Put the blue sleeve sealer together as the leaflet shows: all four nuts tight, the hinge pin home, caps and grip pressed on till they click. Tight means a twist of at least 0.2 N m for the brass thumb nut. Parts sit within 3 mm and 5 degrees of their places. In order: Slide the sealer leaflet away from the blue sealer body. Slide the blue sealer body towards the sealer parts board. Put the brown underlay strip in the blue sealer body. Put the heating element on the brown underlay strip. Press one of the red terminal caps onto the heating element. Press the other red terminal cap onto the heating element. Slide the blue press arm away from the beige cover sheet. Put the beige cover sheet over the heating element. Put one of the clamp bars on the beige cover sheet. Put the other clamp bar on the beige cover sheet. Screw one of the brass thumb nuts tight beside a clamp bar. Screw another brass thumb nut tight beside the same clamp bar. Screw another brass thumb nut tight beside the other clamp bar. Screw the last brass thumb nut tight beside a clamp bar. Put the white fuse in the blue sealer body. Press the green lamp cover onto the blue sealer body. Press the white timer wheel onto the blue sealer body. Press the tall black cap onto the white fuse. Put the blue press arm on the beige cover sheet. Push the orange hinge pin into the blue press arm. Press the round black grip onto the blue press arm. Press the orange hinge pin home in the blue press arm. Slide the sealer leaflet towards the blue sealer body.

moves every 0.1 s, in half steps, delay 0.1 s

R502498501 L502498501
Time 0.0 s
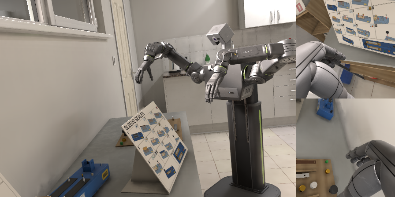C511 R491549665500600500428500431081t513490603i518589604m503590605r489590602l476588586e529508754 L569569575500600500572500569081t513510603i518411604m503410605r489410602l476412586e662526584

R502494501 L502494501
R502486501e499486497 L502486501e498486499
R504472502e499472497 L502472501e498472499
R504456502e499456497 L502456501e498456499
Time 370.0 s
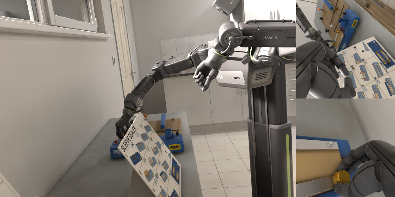C511 R455613604501600500420501440017t510525604i521553605m505554605r492534548l482534544e516537671 L540542480447582478508479403000t515469591i516452592m506463562r492466556l482467550e636509461

R500498500500626502500
R500498502500634502500
R500496502500602502500t503510498i499495499m500496499
R500498500500518502500t500502500i500499500m500499500
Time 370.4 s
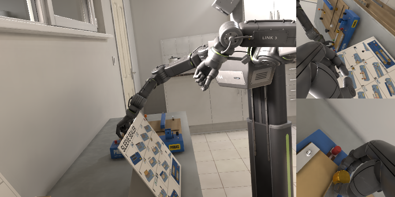C511 R455613604500600499400501509017t511524605i520554605m505554605r491535547l482534543e515542666 L540542481447582478508479403000t515469591i516452592m506463562r492466556l482467550e636509461

R500498500502434500500t499500500i500501500m500501500r501500500
R502498502502380500500t500499500i500502500m500502500e518466552
R504498504500370500500t500499500i500503500m500502500
R502498504500382500500t500498500i500503500m500503500e501456522
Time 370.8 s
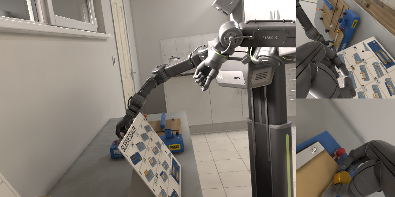C511 R455613604501600500403501474021t511522605i520555605m505556605r492535547l482534543e516542668 L541542481447582478508479403000t515469591i516452592m506463562r492466556l482467550e636509461

R498498504498398500500t500497499i500503500m500503500
R496498504498408500500
R496496504498410500500m500502500r499500501l500499501
R498496502498408502500t500499500
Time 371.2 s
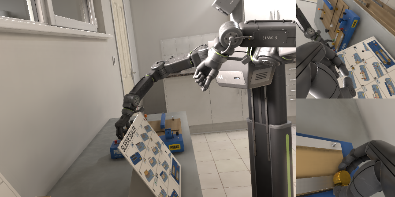C511 R455613604501600501436501423026t511520604i520558605m505559605r492535547l482534543e516536671 L540542480447582478508479403000t515469591i516452592m506463562r492466556l482467550e636509461

R500496498498402500500t502505500i499496500m500496500r499499508l500499507
R502498498498388500500i499495500
R504498498496386498500i500495500m500495500
R506498497496418500500t501501500i500499500m500495500
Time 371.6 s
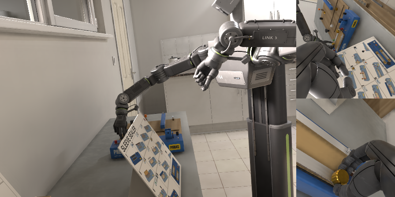C511 R454612604500600501492501400021t512522604i520556606m505556605r491534555l482533549e514542665 L540542481447582478508479403000t515469591i516452592m506463562r492466556l482467550e636509461

Rt500499500i500498499m500497500
Rt500507498i499496499m500498499r500500499
Rt501513497i499494498m500497498r500500497l500500498
Rt501516495i499493498m500495497l501500498
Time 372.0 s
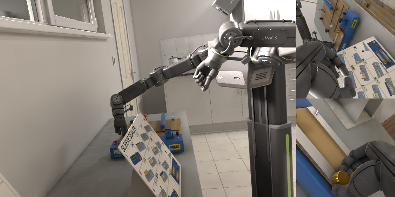C511 R455612604500600499518499402019t513522604i520553605m505554605r491534555l482533550e511545656 L540542481447582478508479403000t515469591i516452592m506463562r492466556l482467550e636510461

R502498500500502500500t501517495i499492497m500494497
R502498500500514500500r500500498l501501498
R502498500500530500500t501515496i499493498r500500498
R500498500502552500500t501517495i499493498m499494498r500500498l500500498
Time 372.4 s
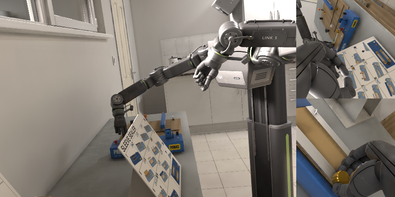C511 R455613604500600499514499401017t513523604i520552605m506553604r491534552l482534547e512545657 L540542481447582478508479403000t515469591i516452592m506463562r492466556l482467550e636509461

R500498500500568500500t501513496i499495498m499495498r500500498l500500498e518480552
R500498502500578500500t501512497i499495499m499496499r500500498
R500498502500582500500t501514496i499494498m500495498r500501498l500500498
R500498502500582500500t501516496i499493498m500494498r500501498
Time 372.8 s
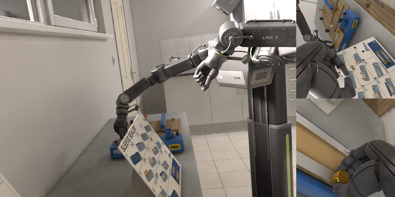C511 R455613604500600501474501403018t513523604i520553605m505554605r491534550l482534545e514542665 L541542481447582478508479403000t515469591i516452592m506463562r492466556l482467550e636509461

R502498500498582500500t501516495i498491497m500493497l500501498
R502498500498582500500r500501498
R504498500498582500500
R502498500498582500500t502516495r500501499
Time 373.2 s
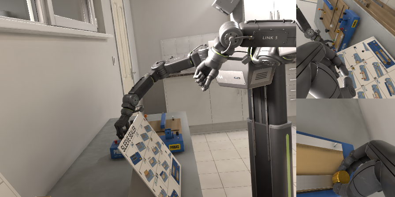C511 R455613604501600501432501427017t512523604i520552605m505554605r492535548l482535543e516536670 L540542480447582478508479403000t515469591i516452592m506463562r492466556l482467550e636509461

R502498502498584502500
R500498502498586502500e496516486
R500498502500586502500
R500498502500584500500
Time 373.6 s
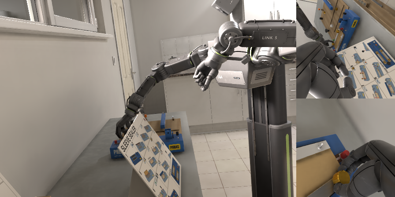C511 R455613604500600499405500468017t512524604i519552605m505554605r492536547l482535543e516538670 L540542481447582478508479403000t515469591i516452592m506463562r492466556l482467550e636509461

R500498502502584500500
R500498502502584500500
R502498502502576500500
R502498502502552500500t506516495i499493498r500501500
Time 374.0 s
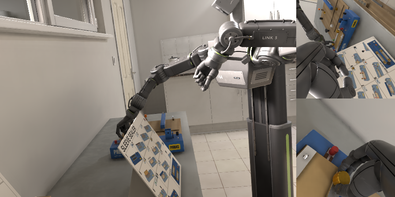C511 R455613604500600499401500516017t510524604i520552605m505554605r492536547l482535543e514541664 L540542480447582478508479403000t515469591i516452592m506463562r492466556l482467550e636509461

hold
Rt508516495
R502498502500500500500
Rt509516495i498492497
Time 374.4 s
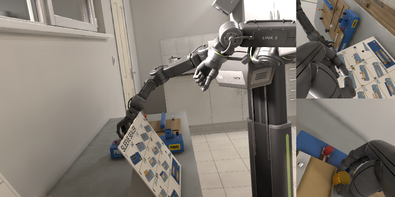C511 R455613604500600500405500532017t509524604i520552605m505554605r492536547l482535543e512543660 L540542480447582478508479403000t515469591i516452592m506463562r492466556l482467550e636509461

hold
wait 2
R502496502500488500500t508515496i498493498
R500494504500472500500t504507499i499497499m500497499
R500494504500434500500t499500500i500501500m500501500
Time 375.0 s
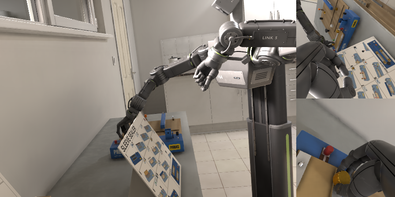C511 R455613604500600500405500530017t511524604i520552605m505554605r492536547l482535543e513543660 L540542480447582478508479403000t515469591i516452592m506463562r492466556l482467550e636509461

R502496502500400500500t499499500
R504496502500376498500t499499499i500502500m500502500e518466552
R504498504500368498500t501502500m500498500r500497508l501498507
R502498504498380500500i499500500m501500500e498456516
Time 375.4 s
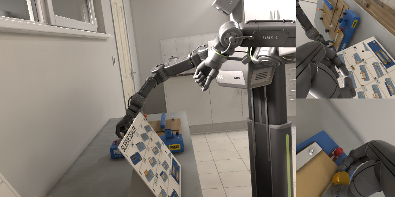C511 R455612604501600501402501480021t511522604i520554605m505556605r492536547l482535543e515540668 L541542480447582478508479403000t515469591i516452592m506463562r492466556l482467550e636509461

R500498504496396502500t502509499i499495499m500496499r500498506l500499505
R498496502496412502500t502515496i499492498m500493497r500501499l500500499
R498494500496440502500t502518494i499491497m499491496r500500497
Rt500517494m500492497
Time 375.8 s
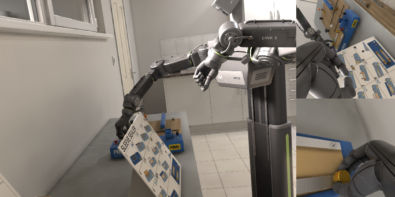C511 R455613604501600501435501424018t514525604i520554605m505555605r492534554l482533549e515534670 L540542480447582478508479403000t515469591i516452592m506463562r492466556l482467550e636509461

R500494500498488500500t497517494i498491497r500500498l501501498
Rm500494498r500500498
Rt496517494r500500498l500501498
Rt495517494r500500498l500500498
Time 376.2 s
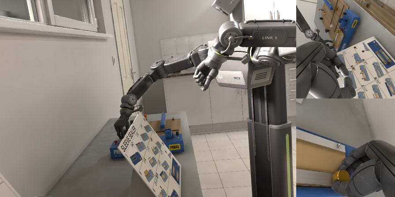C511 R455613604500600500446500416016t516525604i520554605m505554605r492534551l483534546e515535670 L540542481447582478508479403000t515469591i516452592m506463562r492466556l482467550e636509461

Rt496519493i499490497m500493497r500501498l500500498
Rt497527488i499485495m500489495
R500494500500502502500t497528487m500488495l500501499
R500494500500508502500t497529487i498485495r499501499
R500494500500514500500l500501499
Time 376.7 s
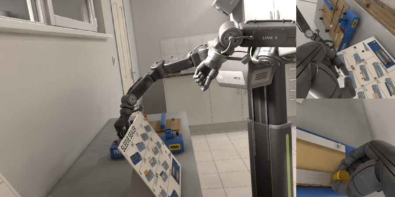C511 R455613604500600500446500416015t516526604i521553605m505554605r492535548l482534544e515535670 L540542481447582478508479403000t515469591i516452592m506463562r492466556l482467550e636509461

R500494498498522500500
R500496500500528500500
R500496500500534500500
R498496500500536500500e498490498
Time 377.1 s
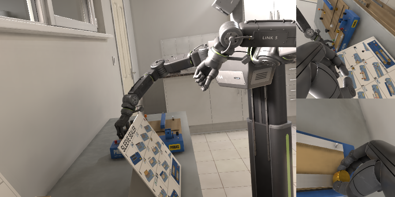C511 R455613604500600500437500422015t514525604i521552605m505554605r491535548l482535543e515534670 L540542480447582478508479403000t515469591i516452592m506463562r492466556l482467550e636509461

R498496500500536500500
R498494500500534502500
R498496502500536502500
R496496502500536502500
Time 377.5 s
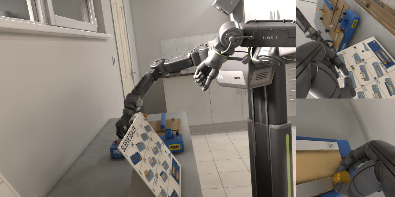C511 R455613604501600500422501437015t510525604i521551605m506555605r491535548l482535543e515533670 L541542480447582478508479403000t515469591i516452592m506463562r492466556l482467550e636509461

R496494502500536500500i497489496m499486494r500501499
R496494504500534500500
R496494504500526502500t507528488i498490496
hold
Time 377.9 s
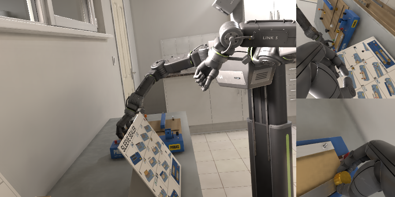C511 R455613604501600500411500454015t506526604i520550605m506556605r491536547l482535543e515535670 L541542480447582478508479403000t515469591i516452592m506463562r492466556l482467550e636509461

Rt509527489i498491496
hold
R496494504500502500500t509526489
hold
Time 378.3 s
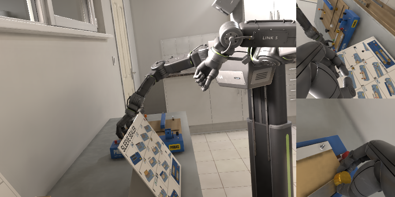C511 R455613604500600500409500459015t507525604i520550604m506556605r491536547l482535543e515536670 L540542480447582478508479403000t515469591i516452592m506463562r492466556l482467550e636509461

Rt510528488
hold
R497494506500512500500t510529487i498490496m498485493
R497494506500524500500
